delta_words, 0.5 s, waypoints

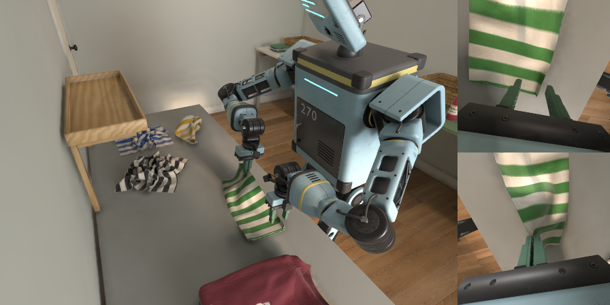R 77 716 922, -9 99 -4, -91 -10 -40, 3. L 187 771 710, -5 100 -2, 92 5 39, 48. Base. Camera 1611, 0 56 83, 100 0 0

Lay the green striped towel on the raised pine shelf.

R right 0 close 3 L left 5 down 2 away 28 tipaway 0
